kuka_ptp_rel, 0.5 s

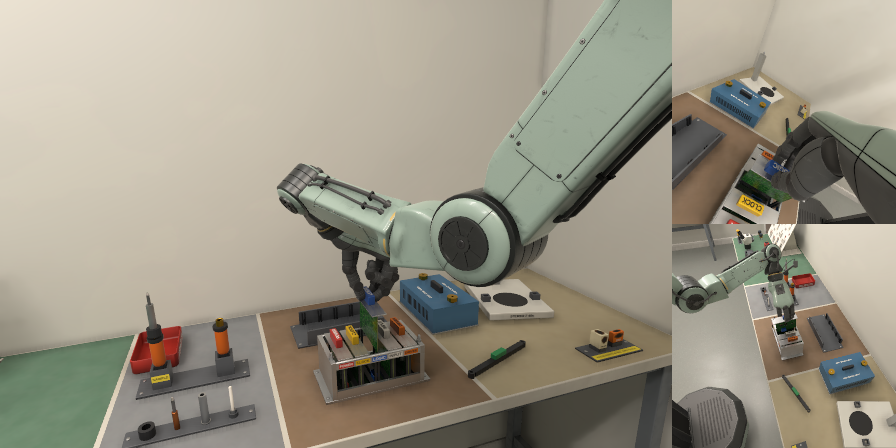R joints -18 28 71 -38 -109 109, 640 46 996, 9 -3 -100, -15 -99 2, 8, tips 19 40 149, 31 67 151, 7 68 150, -13 52 67. Torso joints 832. Base. Camera -46 387 1340, 90 -36 -26, -39 -92 -5

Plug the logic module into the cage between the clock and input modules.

PTP_REL {A1 0.17, A2 0.37, A3 -1.98, A4 0.69, A5 0.81, A6 0.30}
GRIP(0.0)
